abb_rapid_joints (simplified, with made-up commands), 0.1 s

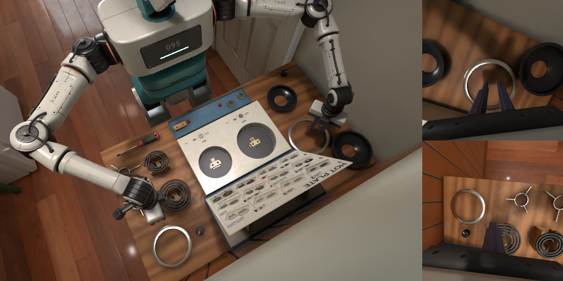R joints 99 47 -109 90 -88 73 -46, 531 -278 893, 9 0 -100, -99 4 -9, 0. L joints 94 56 -115 75 96 -67 -42, 525 436 834, 5 3 -100, 86 51 5, 25. Torso joints 365. Base. Camera 710 -153 1809, -34 16 -93, 47 88 -1
T_ROB_R: MoveAbsJ [98.5,47.1,-109.3,90.1,-87.9,73.0,-45.6], v10, fine, tool0;
T_ROB_R: g_MoveTo 0.0;
T_ROB_L: MoveAbsJ [94.0,56.4,-115.2,74.6,95.9,-67.4,-42.3], v10, fine, tool0;
T_ROB_L: g_MoveTo 24.7;
Set_torso [365.4];
Set_base [0.0,0.0,0.0];

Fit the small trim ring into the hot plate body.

T_ROB_R: MoveAbsJ [97.3,44.5,-108.8,84.7,-86.0,73.7,-42.2], v300, fine, tool0;
T_ROB_R: g_MoveTo 14.0;
T_ROB_L: MoveAbsJ [94.2,58.3,-115.5,80.1,94.3,-67.3,-38.5], v300, fine, tool0;
Set_base [-0.1,0.0,0.0];
